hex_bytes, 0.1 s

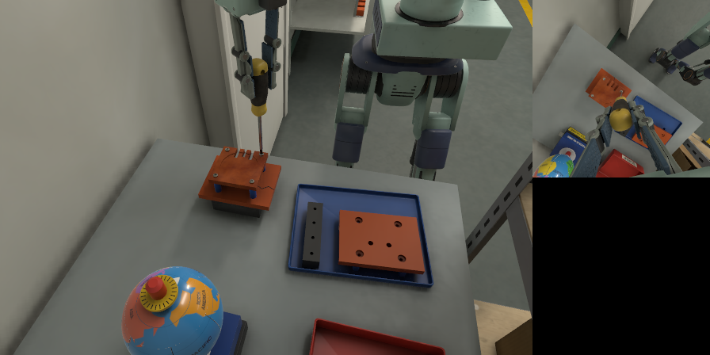R -23 319 496, -1 100 0, 79 1 61, 31. Base. Camera 589, -2 75 66, 100 3 0

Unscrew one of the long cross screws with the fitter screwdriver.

7FD80B8027FF7FA59BD75800800800
